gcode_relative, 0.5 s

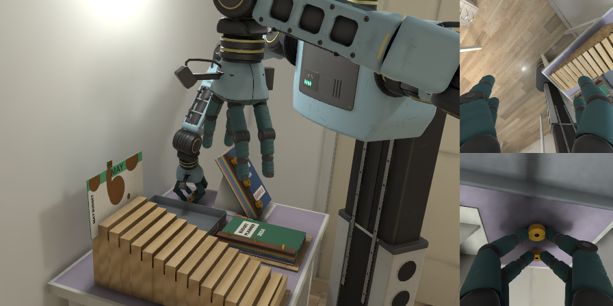R 217 -514 23, -19 -28 -94, 83 -56 0, 19, tips 19 -17 131, 19 19 131, -19 13 129, -19 -11 129. L 415 217 444, 0 0 -100, 0 -100 0, 112, tips 19 66 131, 19 -66 131, -19 -66 131, -19 66 131. Base. Camera 681 778 663, -39 -86 -33, -92 40 6

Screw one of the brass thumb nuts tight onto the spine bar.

T1 G91 G1 X5.1 Y6.5 Z41.3 A-0.1 B0.0 C0.2 S4.4
T1 M100 (thumb) 0.0 1.1 -0.3
